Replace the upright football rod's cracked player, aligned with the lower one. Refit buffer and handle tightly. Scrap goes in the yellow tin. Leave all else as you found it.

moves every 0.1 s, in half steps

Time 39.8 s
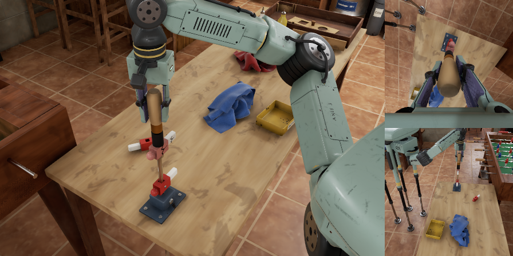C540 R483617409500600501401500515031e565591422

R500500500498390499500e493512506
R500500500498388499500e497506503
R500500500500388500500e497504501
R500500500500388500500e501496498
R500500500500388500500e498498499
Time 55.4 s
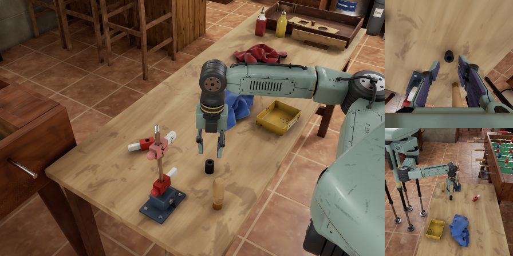C540 R517674441500600501600500494042e605614422

R498388499498516499500e492442490
R498388499498518499500e490444489
R498388499500518500500e489442486
R498386499500518500500e487442485
R498388499498518499500e483442484
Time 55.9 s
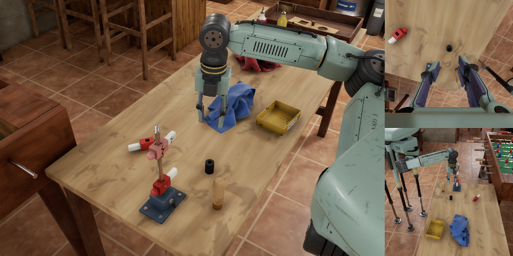C540 R517642441500600500597500477042e603599418

R494390495498518499500e476444485
R485390484500518500500e470442484
R467406467500516500500e460444486
R446424449500518500500e447452491
R430454436501518498500e435480508
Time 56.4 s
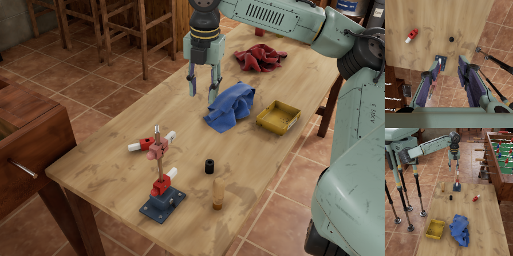C540 R508618433500600500592500462042e594585415

R421476427500518500500
R418492423500516500500e425498514
R420494424500516500500e423500511
R425498429500516500500
R432506436499514502500e430508508
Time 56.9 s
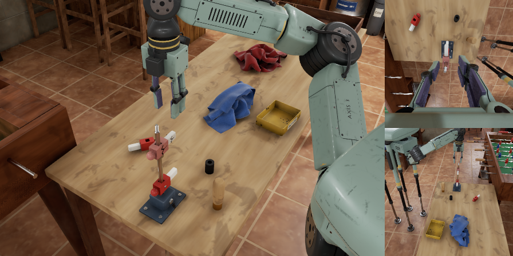C540 R488616414501600501586500448042e575583418

R454524455499510502500e451524515
R476550476e478534521
R490570493e500534520
R496580498e510536518
R500582500e510536516
